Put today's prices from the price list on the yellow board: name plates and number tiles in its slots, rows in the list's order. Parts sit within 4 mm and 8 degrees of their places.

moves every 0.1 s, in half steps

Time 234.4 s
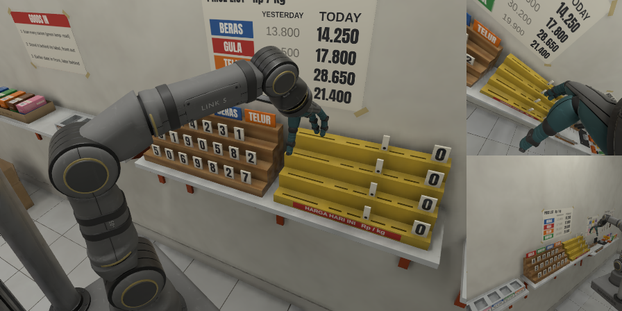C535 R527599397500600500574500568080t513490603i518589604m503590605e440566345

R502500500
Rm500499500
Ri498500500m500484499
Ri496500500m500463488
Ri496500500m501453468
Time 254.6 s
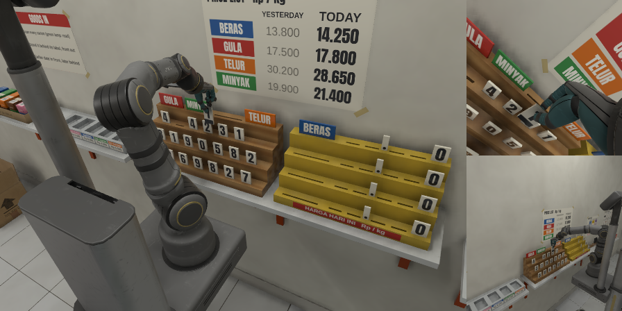C535 R469624492504600506557493582000t513530604i514545605m505537560e441568390

R616482444
R616482442500500500500
R616482442
R616482444
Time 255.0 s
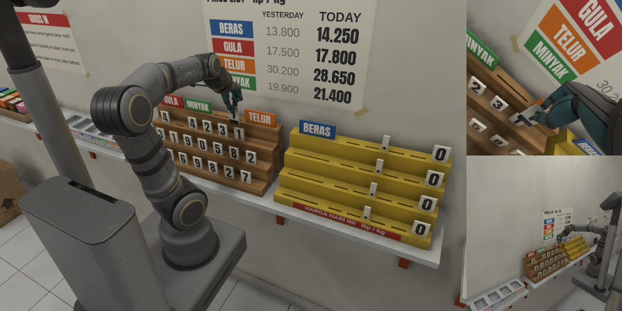C535 R491621481503600506557493582000t513530604i514545605m505537560e443568385

R616482444
R616482444
R614484443
R614482443
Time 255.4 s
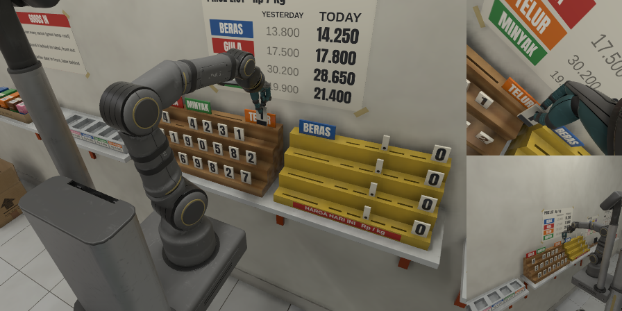C535 R509618472503600506557493582000t513530604i514545605m505537560e447567385

R616484444
R616482444
R616482444
R614482443500502498500
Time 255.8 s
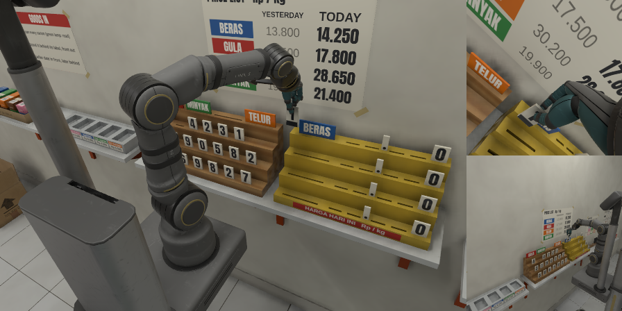C535 R531615461503600506557493582000t513530604i514545605m505537560e455566390

R614482443
R616486446
R616490448
R609502457
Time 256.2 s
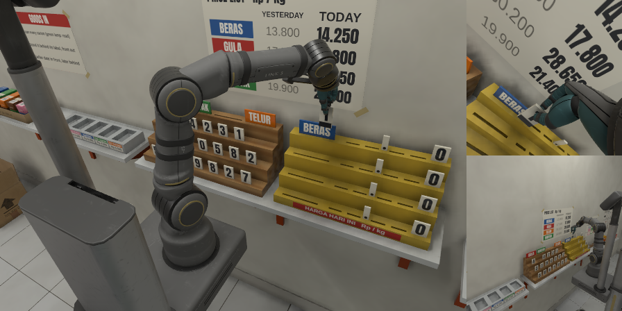C535 R555611450504600506557493582000t513530604i514545605m505537560e467567397

R600512471
R579526493
R555536514
R531538520
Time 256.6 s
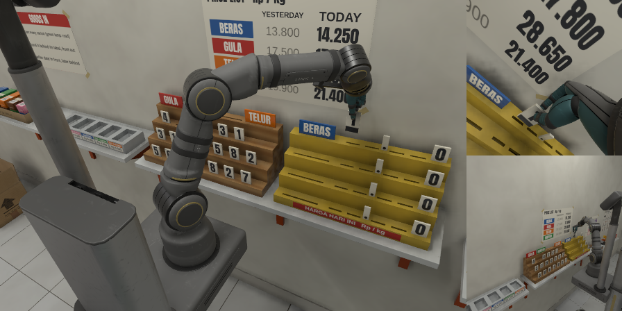C535 R570615447504600506557493582000t513530604i514545605m505537560e480572403

R513532515
R504522506
R500516502
hold
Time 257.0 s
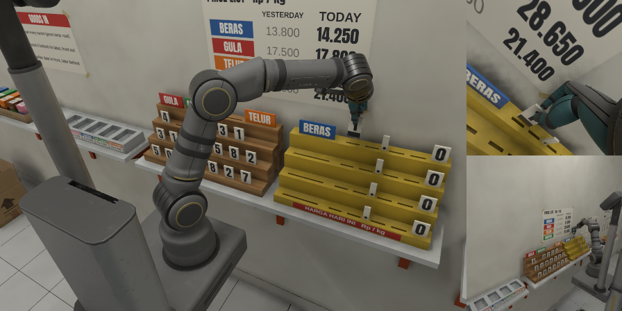C535 R572620449504600506557493582000t513530604i514545605m505537560e482573405

R500504500
hold
hold
hold
R502510502502494498500
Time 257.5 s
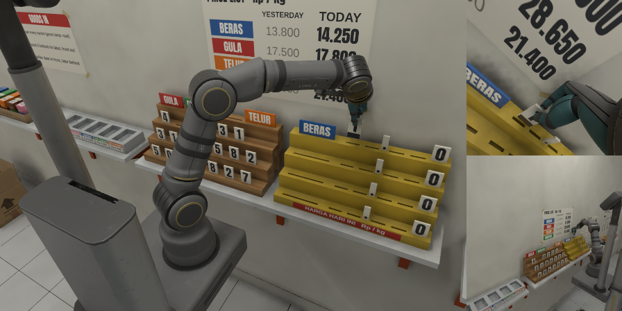C535 R572621449504600506557493582000t513530604i514545605m505537560e481573404

R504518504504490498500
R504524502502492498500
R502522502
R500518502
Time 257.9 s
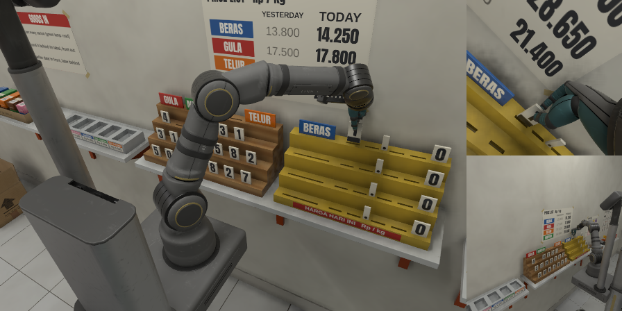C535 R572625449505600508553491584000t513530604i514545605m505537560e483573404

R500518500
R500520500
R500522500
R502520500
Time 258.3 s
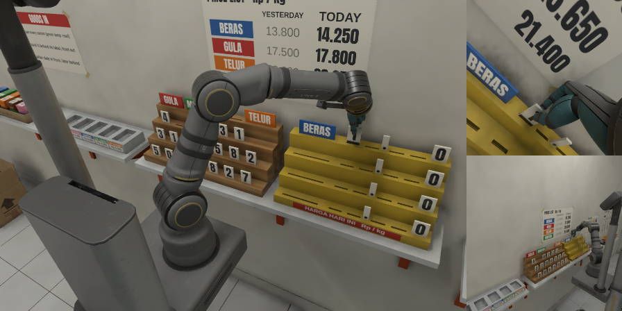C535 R572629450505600508553491584000t513530604i514545605m505537560e483574405

R500518500
hold
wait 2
Rt500501500i500499500
R502498500t501500500i500499500
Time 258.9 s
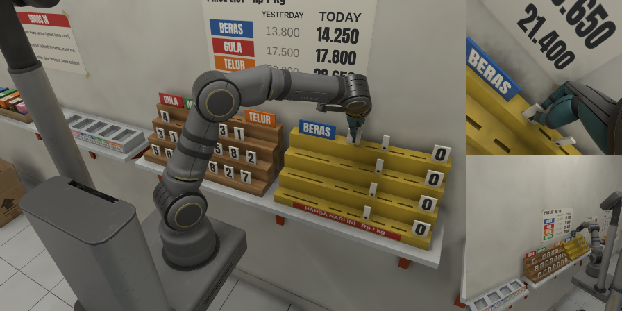C535 R572631449505600508553491584000t513530604i514546606m505537560e483574405

Rt500499500i500501500
Rt500498500i500502500
Rt500497500i500503500
Rt500497500i500503500
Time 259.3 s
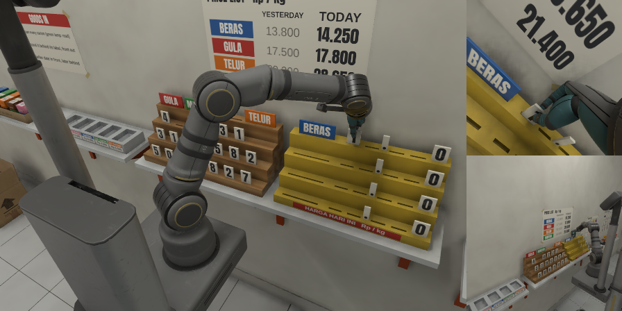C535 R572630449505600508553491584002t513528604i514548606m505537560e483574405

R498498498i499505500m500500501
R496496496i499505500
R498486496m500500502
R498474498
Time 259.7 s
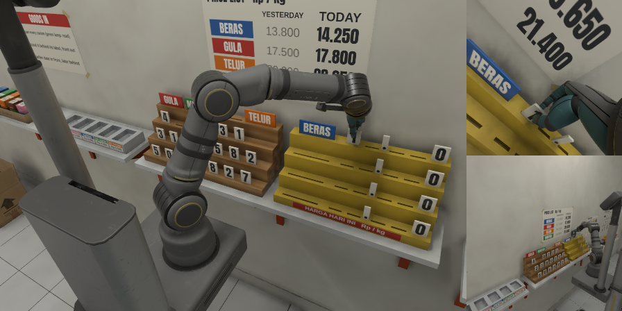C535 R572629449505600508553491584005t513526604i513552606m505537562e483573404

R496460496
R489454489
R471454484
R449458487
